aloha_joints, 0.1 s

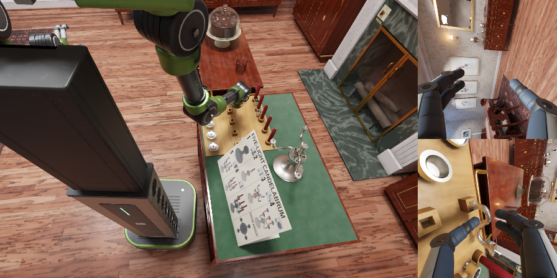R joints 38 8 64 11 -62 -51, 537 -448 868, 80 11 -58, 58 9 81, 26, tips 0 -22 145, 12 22 146, -12 21 147. L joints 14 -19 140 0 -81 0, 502 326 1232, 95 24 -18, -18 -4 -98, 80, tips 0 49 146, 12 -48 147, -12 -48 147. Torso joints 824. Base. Camera -368 -304 1817, 53 -1 -85, 2 -100 2
[0.244, -0.334, 2.443, -0.005, -1.415, 0.001, 0.63, 0.000, 0.049, 0.146, 0.012, -0.048, 0.147, -0.012, -0.048, 0.147, 0.660, 0.136, 1.114, 0.201, -1.079, -0.884, 0.21, 0.000, -0.022, 0.145, 0.012, 0.022, 0.146, -0.012, 0.021, 0.147, 0.824, 0.000, 0.000, 0.000]

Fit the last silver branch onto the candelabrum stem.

[0.245, -0.335, 2.444, -0.004, -1.415, 0.000, 0.63, 0.000, 0.049, 0.146, 0.012, -0.048, 0.146, -0.012, -0.048, 0.146, 0.641, 0.171, 1.047, 0.200, -1.047, -0.873, 0.16, 0.000, -0.018, 0.145, 0.012, 0.018, 0.146, -0.012, 0.016, 0.147, 0.824, 0.000, 0.000, 0.000]
